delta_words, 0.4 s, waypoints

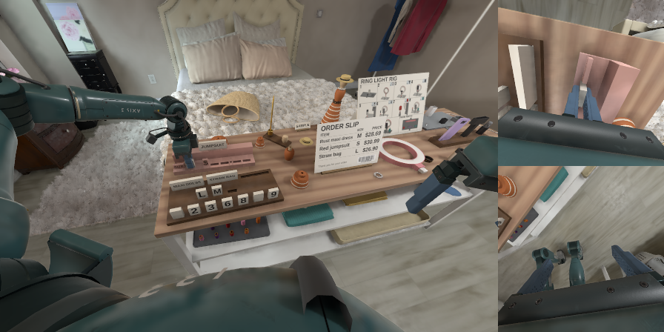R 323 240 142, 0 100 0, 96 0 -29, 110. L -213 437 466, 0 100 1, -17 -1 99, 10. Base. Head 17 44. Camera 1143, 0 70 72, 100 0 0

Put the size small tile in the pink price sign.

R right 0 L down 3 open 16 B500500500
